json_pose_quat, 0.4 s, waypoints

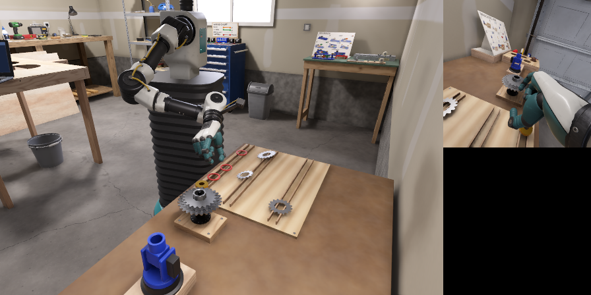R 345 -627 908, 36 -39 -85, -21 -92 34, 30, tips 15 16 110, 15 78 112, 7 44 73, -10 40 65, -21 39 59. Base. Camera 559 -1279 1300, -26 86 -44, 96 29 0
{"arm": {"position": [0.345, -0.627, 0.908], "rotation": [0.190, 0.959, -0.068, 0.200], "gripper": 0.030, "thumb": [0.015, 0.016, 0.110], "index": [0.015, 0.078, 0.112], "middle": [0.007, 0.044, 0.073], "ring": [-0.010, 0.040, 0.065], "little": [-0.021, 0.039, 0.059]}, "base": [0.000, 0.000, 0.000]}

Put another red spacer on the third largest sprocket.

{"arm": {"position": [0.348, -0.560, 0.893], "rotation": [0.197, 0.965, 0.092, 0.147], "gripper": 0.027, "thumb": [0.015, 0.016, 0.108], "index": [0.016, 0.078, 0.108], "middle": [0.006, 0.044, 0.075], "ring": [-0.011, 0.040, 0.066]}}
